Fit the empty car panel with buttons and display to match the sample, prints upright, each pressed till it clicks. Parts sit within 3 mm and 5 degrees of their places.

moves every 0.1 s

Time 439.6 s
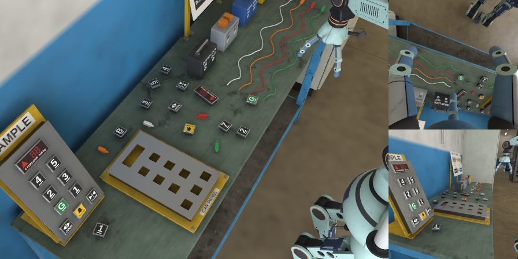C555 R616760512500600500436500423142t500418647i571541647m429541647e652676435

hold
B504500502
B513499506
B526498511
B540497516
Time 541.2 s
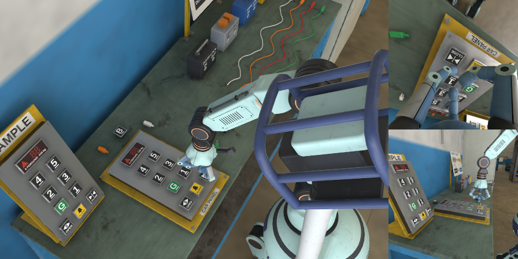C555 R513801422499600500449500414010t500501647i516510608m484509608e570676402

R519515498
R508517499
R502514500
R500511499t500497502
Rt500496503
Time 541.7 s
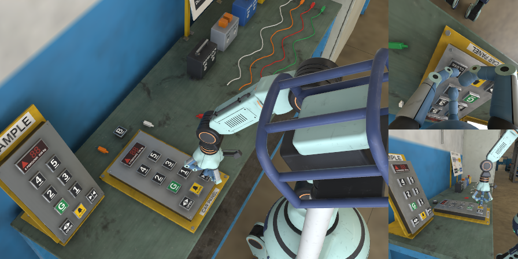C555 R516806422499600500449500414012t500505643i516510608m484509608e569676402

Rt500495504
Rt500494505
Rt500494505
Rt500493505
R499507497t500492506
R499499497t500491506
R497490494t500491507
R489488481t500491505
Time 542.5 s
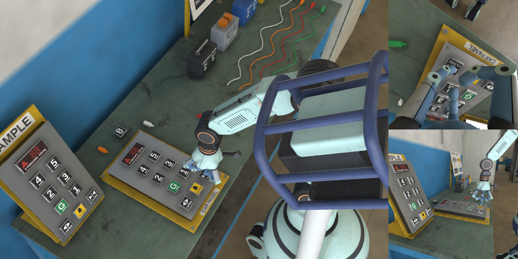C555 R515803420500600500449500414012t500496649i516510608m484509608e571676401

R481491468t500499500
R481503470t500504497
R486514478t500505497
R493517490
R498514497
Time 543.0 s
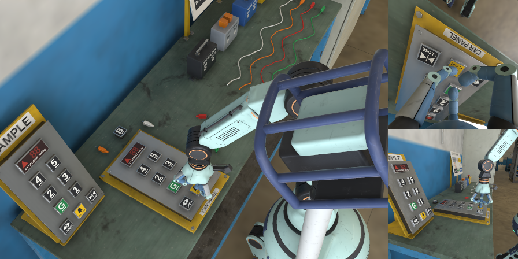C555 R509805409500600501449501414010t500502645i516510608m484509608e566677400

R499513499
R498510497499501500500t500498502
R498501496t500498502
R496491494t500498503
R489487482t500498503
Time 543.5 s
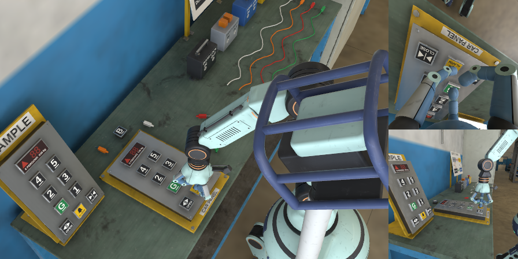C555 R507803407500600500449500414010t500501646i516510608m484509608e567677400

R482489469
R482502469t500499500
R486514478
R493517490
R498514498
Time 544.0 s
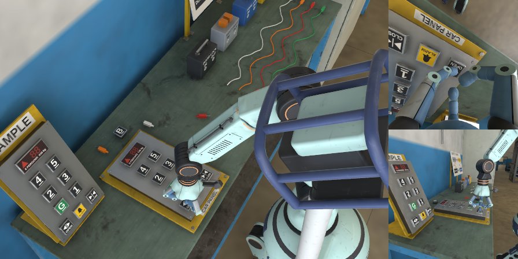C555 R501805396500600501449500414011t500502644i516510608m484509608e561679398

R500512499t500498502
R499509498t500498503
R498499498
R496489501t500496504
R486487518t500495504
